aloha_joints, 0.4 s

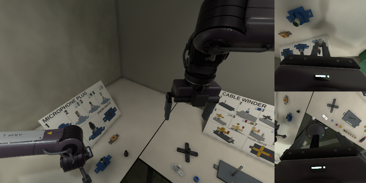R joints 146 35 -117 110 -84 45 157, 416 -153 1218, 0 0 -100, 0 -100 0, 110. L joints 90 53 -117 122 -75 -43 15, 434 272 904, 41 29 -87, -57 82 1, 13. Torso joints 780. Base. Camera 144 1 1507, 81 0 -58, 0 -100 0
[1.574, 0.918, -2.039, 2.129, -1.303, -0.753, 0.258, 0.12, 2.554, 0.604, -2.037, 1.928, -1.464, 0.777, 2.744, 1.00, 0.780, 0.000, 0.000, 0.000]

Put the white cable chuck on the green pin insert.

[1.683, 0.524, -2.156, 2.013, -1.314, -0.590, 0.545, 0.00, 2.555, 0.604, -2.034, 1.930, -1.464, 0.777, 2.747, 1.00, 0.780, 0.000, 0.000, -0.001]
